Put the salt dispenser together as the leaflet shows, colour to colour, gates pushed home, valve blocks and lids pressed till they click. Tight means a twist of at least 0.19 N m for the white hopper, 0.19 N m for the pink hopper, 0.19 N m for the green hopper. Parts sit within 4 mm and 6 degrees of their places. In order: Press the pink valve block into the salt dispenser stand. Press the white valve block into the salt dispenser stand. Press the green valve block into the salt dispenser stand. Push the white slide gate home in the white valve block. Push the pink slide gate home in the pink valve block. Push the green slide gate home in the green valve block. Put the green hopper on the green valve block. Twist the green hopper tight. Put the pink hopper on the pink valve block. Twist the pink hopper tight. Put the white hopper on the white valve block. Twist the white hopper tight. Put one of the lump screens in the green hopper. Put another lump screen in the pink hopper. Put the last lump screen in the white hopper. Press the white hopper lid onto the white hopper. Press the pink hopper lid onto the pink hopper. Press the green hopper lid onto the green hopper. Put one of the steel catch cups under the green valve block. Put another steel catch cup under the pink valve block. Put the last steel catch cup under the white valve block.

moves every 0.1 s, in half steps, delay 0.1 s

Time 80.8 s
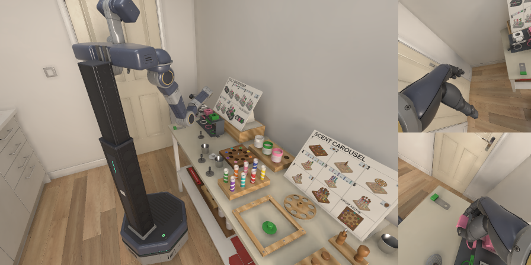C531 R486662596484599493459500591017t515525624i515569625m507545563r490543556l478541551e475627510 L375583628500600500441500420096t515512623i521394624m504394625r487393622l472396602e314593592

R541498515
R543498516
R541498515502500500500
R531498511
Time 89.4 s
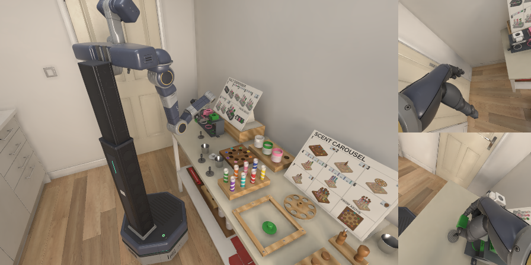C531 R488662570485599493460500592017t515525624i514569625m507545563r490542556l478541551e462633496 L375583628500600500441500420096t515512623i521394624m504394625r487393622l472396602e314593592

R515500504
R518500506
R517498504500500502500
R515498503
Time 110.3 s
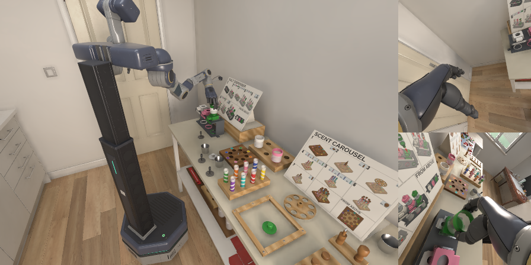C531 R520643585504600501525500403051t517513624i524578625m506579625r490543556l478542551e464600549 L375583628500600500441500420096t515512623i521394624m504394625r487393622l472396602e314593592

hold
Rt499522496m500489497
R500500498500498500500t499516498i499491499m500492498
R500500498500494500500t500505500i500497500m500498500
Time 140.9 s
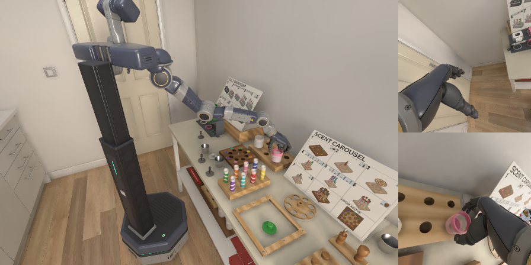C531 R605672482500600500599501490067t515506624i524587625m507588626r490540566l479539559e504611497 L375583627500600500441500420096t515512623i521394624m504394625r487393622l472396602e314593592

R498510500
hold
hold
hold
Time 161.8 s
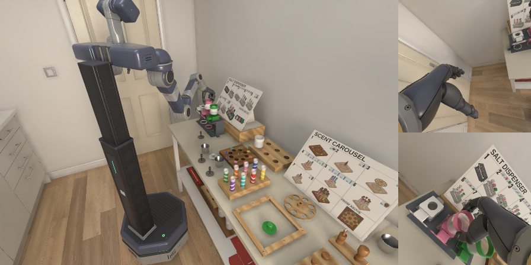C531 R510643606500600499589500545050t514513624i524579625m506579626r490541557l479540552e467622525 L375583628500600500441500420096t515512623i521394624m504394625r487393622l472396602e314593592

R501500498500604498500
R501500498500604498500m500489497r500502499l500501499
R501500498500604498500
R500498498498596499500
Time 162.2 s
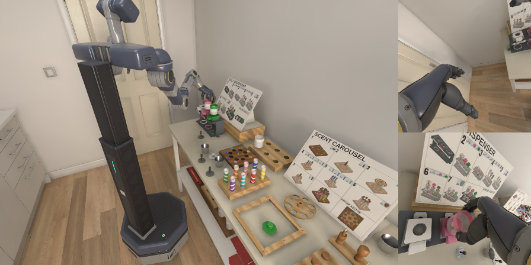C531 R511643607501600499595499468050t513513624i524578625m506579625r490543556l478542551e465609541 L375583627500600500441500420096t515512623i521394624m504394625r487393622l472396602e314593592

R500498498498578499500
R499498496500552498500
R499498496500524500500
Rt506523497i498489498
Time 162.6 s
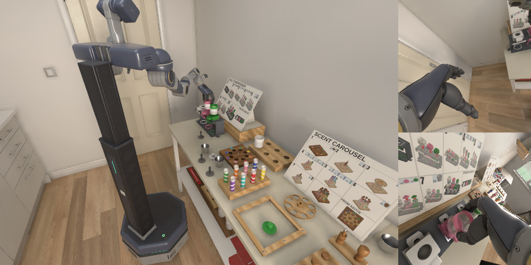C531 R510643607501600499574498433050t512514624i524579626m506579626r490543556l478542551e466596551 L375583628500600500441500420096t515512623i521394624m504394625r487393622l472396602e314593592

hold
hold
R499498496498496500500t502512499i499494500m500494499
R499498496498492500500t499500500i501500500m501500500
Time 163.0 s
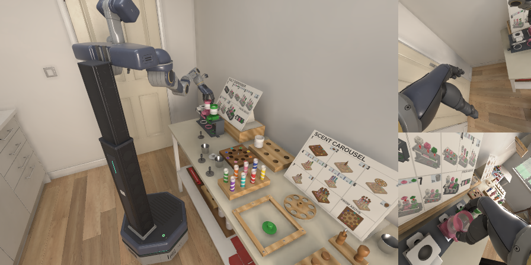C531 R510643607501600499574498433051t514513624i524579626m506579626r490543556l478542551e466597550 L375583627500600500441500420096t515512623i521394624m504394625r487393622l472396602e314593592

R500498498498492500500t499499500i500501500m500502500
R500498498498488500500t499497500i500502500m500503500
R499500496498468500500t500497500i500503500m500503500
R499500494499444502500t501496500i500505500m500504500r500499502l500499501
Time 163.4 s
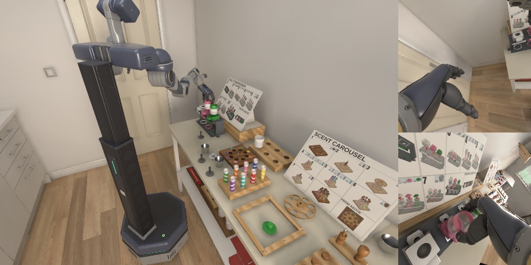C531 R511643607501600498583498444057t513510624i524582626m506583626r490543556l478542551e465601548 L375583628500600500441500420096t515512623i521394624m504394625r487393622l472396602e314593592

R499500494499420502500r500497503l501497503
R501500496499404502500t502499500i500502500r500498506l501498505
R501500496500398502500r500499504
R501498496500396502500l500500502
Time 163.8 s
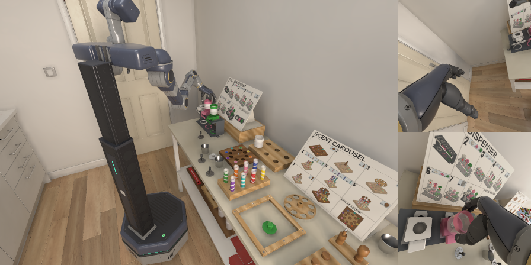C531 R510643607501600498600500510063t514508624i524585626m506586626r490540561l479539555e465618532 L375583627500600500441500420096t515512623i521394624m504394625r487393622l472396602e314593592

R499498496499394502500r500500502l500500502e521538435
R500498498499396502500
R501500498500396502500r500500502
R501500498500396502500r500500502l501500502
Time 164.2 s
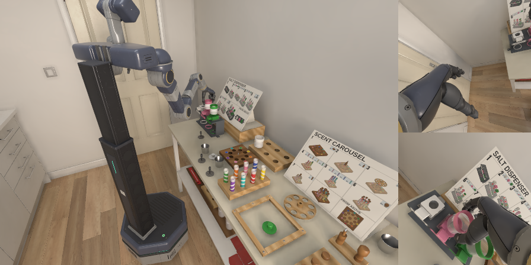C531 R510643606501600497562501579062t515508624i524585626m506586626r490540563l478539557e470624520 L375583628500600500441500420096t515512623i521394624m504394625r487393622l472396602e314593592

R501498498501396504500r500500502
R501498498499394504500r500500502
R503498497499394504500l500500501
R503498497499396504500
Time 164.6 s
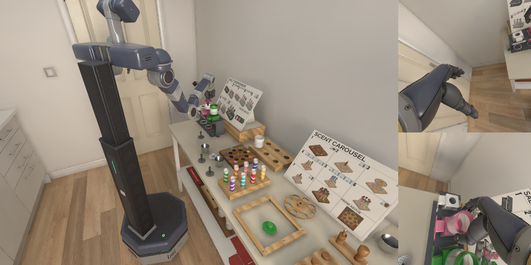C531 R510643607502600497486503599062t515508624i524585626m506586626r490540566l479539559e480619521 L375583627500600500441500420096t515512623i521394624m504394625r487393622l472396602e314593592

R501498496499396504500
R499496496499398504500
R501496496501412504500
R501496496501434504500
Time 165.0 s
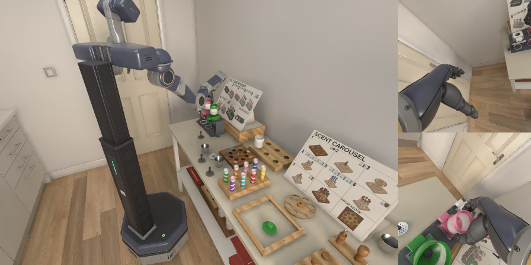C531 R511643607501600498423502563062t515508624i524585626m506586626r490540566l479539559e492604531 L375583628500600500441500420096t515512623i521394624m504394625r487393622l472396602e314593592

R499496496500464502500
R499496496500488500500
hold
hold
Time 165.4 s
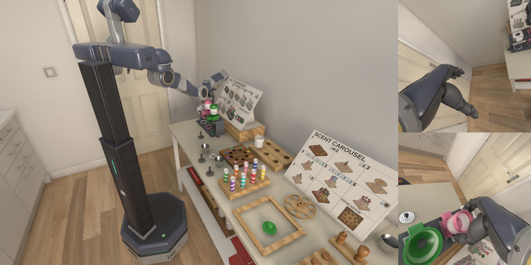C531 R510643606501600498413502550062t515508624i524585626m506586626r490540566l479539559e494599535 L375583627500600500441500420096t515512623i521394624m504394625r487393622l472396602e314593592

R501498498500504500500t500505500i500496499m501495499
R500500498500506500500t500506500
R499500496500508500500i500495500m500495500
R499498496502510500500t500499500i500495500m500495500
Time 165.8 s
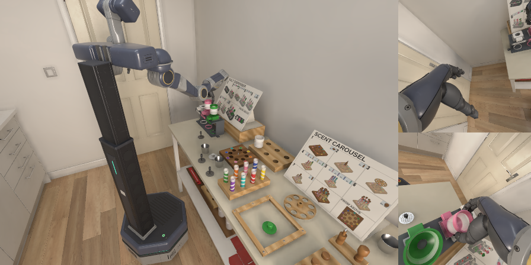C531 R510643607501600498415502553055t515512624i524581625m507581625r490540566l479539559e493600534 L375583628500600500441500420096t515512623i521394624m504394625r487393622l472396602e314593592

R499498496502510500500t500499500i500499500m499500500
R501500496500516500500t501509500i499497500m500497499r500500499l500500499
R501500496500534500500t502517498i499493499m500493498r500500497l501500497
R501500498500554498500t502523497i499489499m500490498
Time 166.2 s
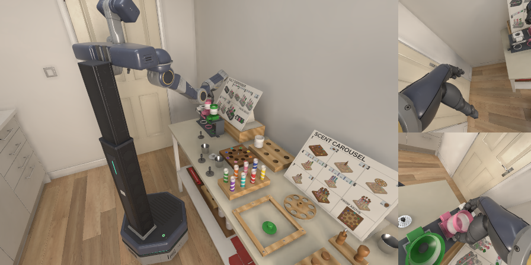C531 R510643607501600498425502566052t514513624i524580625m506580625r490540565l479539558e491605531 L375583628500600500441500420096t515512623i521394624m504394625r487393622l472396602e314593592

R500500498501578498500t502521497m500490498r500500497l501501497
R500500498501596498500t502522497i498488499m500488498r500500497
R500500498501602498500t502522496l500500498
R500500498501602498500r500500497l500500498
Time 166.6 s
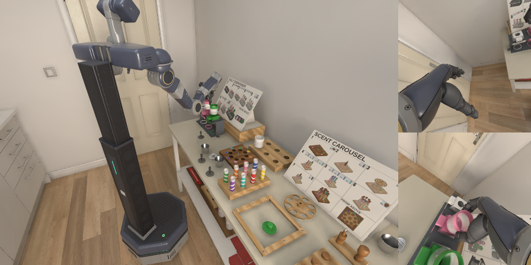C531 R510643606501600498483502598051t515514624i524579625m506579625r490540561l479540555e481619521 L375583627500600500441500420096t515512623i521394624m504394625r487393622l472396602e314593592

R500500498501602498500
R500500498500604498500r500501497l500501498
R500500498500604498500
R500500498501602498500
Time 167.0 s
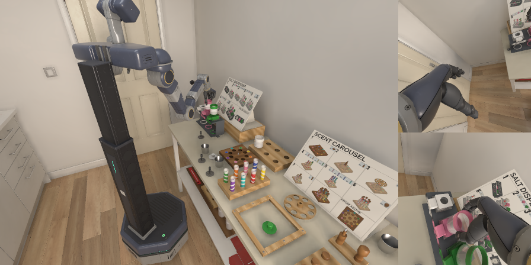C531 R510643606501600498558501582051t515514624i524579625m506579625r490541558l479540553e471624519 L375583628500600500441500420096t515512623i521394624m504394625r487393622l472396602e314593592

R500500498501604498500r500501498l500501498
R500500498500604498500
R501500498500604498500
R501500498500604498500r499501499
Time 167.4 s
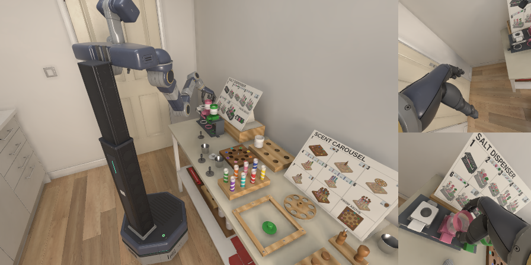C531 R510643606500600499599500516051t514513624i524579625m506579625r490542556l478541551e466619530 L375583627500600500441500420096t515512623i521394624m504394625r487393622l472396602e314593592

R501500498500602498500
R501500498500598498500
R500500498498586499500
R499500496498568499500
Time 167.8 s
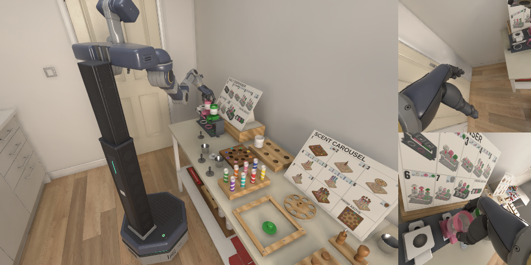C531 R511643607501600499585499447050t512513624i524578625m506579625r490543556l478542551e465603547 L375583627500600500441500420096t515512623i521394624m504394625r487393622l472396602e314593592

R499498496498540500500
Rt506523496
hold
R499498496500500500500
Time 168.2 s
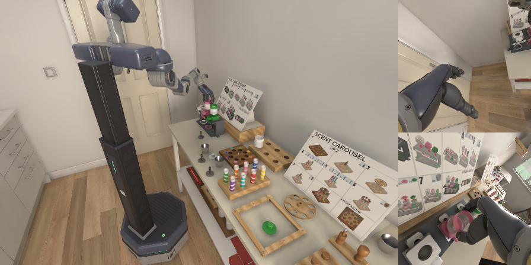C531 R510643607501600499574498433050t512514624i524579626m506579626r490543556l478542551e466596551 L375583627500600500441500420096t515512623i521394624m504394625r487393622l472396602e314593592

hold
R501498496498500500500
hold
Rt504518498i499491499m500491498
R500498498498496500500t502507500i500497500m500496500
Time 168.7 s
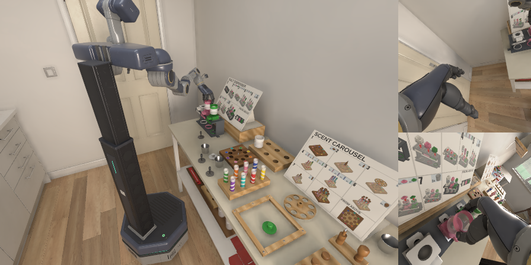C531 R510643607501600499574498433051t513514624i524579626m506580626r490543556l478542551e466596551 L375583628500600500441500420096t515512623i521394624m504394625r487393622l472396602e314593592

R500498498498494500500t500499500i500501500m500501500
R499500496498492500500t500498500i500502500m500502500
R499500496498488500500t500497500i500503500m500503500
R499500496499470502500t500497500i500504500m500504500
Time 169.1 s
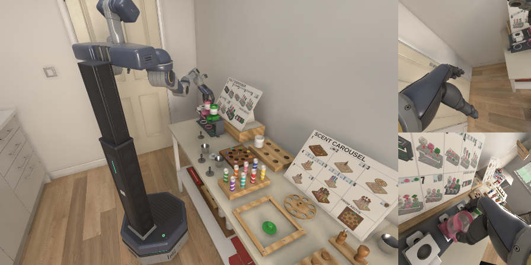C531 R511643607501600498578498437056t513511624i524581626m506582626r490543556l478542551e466598549 L375583628500600500441500420096t515512623i521394624m504394625r487393622l472396602e314593592

R499500496499448502500t501496500i500504500r500498503l500499501
R501498494500424502500t502498500m500502499r500498506l501498505
R501498494500404502500r500499505l500499504
R499500496499396502500r500500503l500500504
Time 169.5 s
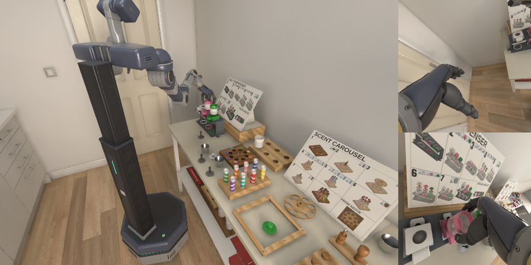C531 R511643606501600498599499488062t514508624i524585626m506585625r490541561l478540555e465614536 L375583628500600500441500420096t515512623i521394624m504394625r487393622l472396602e314593592

R500498498499396502500r500500502l500499504
R500498498500396502500r500500502l501499504
R500500498500396502500r500500502
R501500498500396502500r500500502
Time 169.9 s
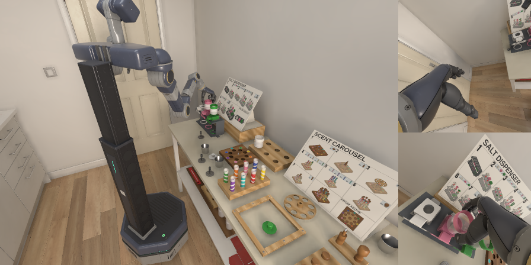C531 R510643607501600498578501563062t515508624i524585626m506585625r490541563l479539559e468623522 L375583628500600500441500420096t515512623i521394624m504394625r487393622l472396602e314593592

R501498498500396502500r500500502
R501498496499396504500r500500502
R501498498499394504500
R501498498501394504500
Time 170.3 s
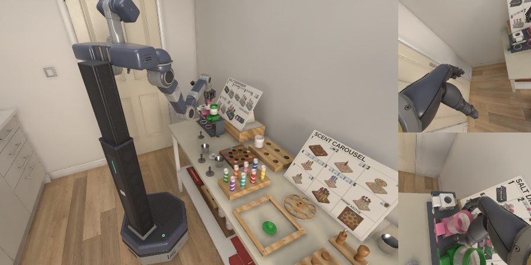C531 R510643606501600497508503600062t515508624i524585626m506585625r490540566l479539559e476622520 L375583627500600500441500420096t515512623i521394624m504394625r487393622l472396602e314593592

R501498498501396504500
R501498498499396504500
R501496498499396504500
R501494496499410504500
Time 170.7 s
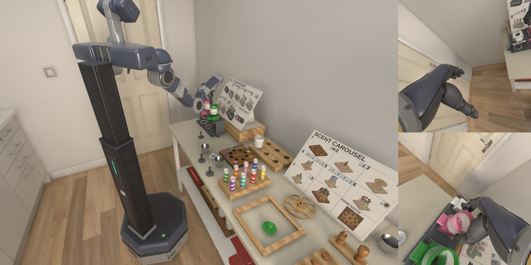C531 R510644607501600498434503575062t515508624i524585626m506585625r490541566l479539559e489609528 L375583628500600500441500420096t515512623i521394624m504394625r487393622l472396602e314593592

R501496496500430502500
R499496496500460502500
hold
hold
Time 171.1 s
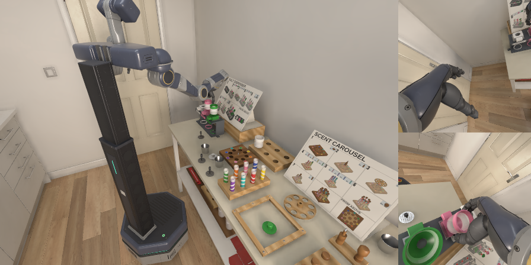C531 R510643607501600498413502550062t515508624i524585626m506585625r490541566l479539559e494599535 L375583628500600500441500420096t515512623i521394624m504394625r487393622l472396602e314593592

hold
R501500496500504500500t500504500i500497500m500497500
R501500498500506500500t500506500i500496500m500495500
R500498498502508500500i500496500
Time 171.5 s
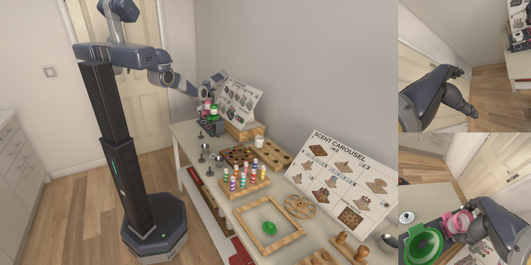C531 R511643607501600498414502552057t515511624i524583626m506583625r490541566l479539559e493599534 L375583627500600500441500420096t515512623i521394624m504394625r487393622l472396602e314593592

R499498496502508500500t500505500i500495500m500495500
R499500496500510500500t500499500i500495500m500495500
R499498496500516500500t501503500i499499500m500499500
R501500496500534498500t502512499i499496499m500496499r500500498l500500499
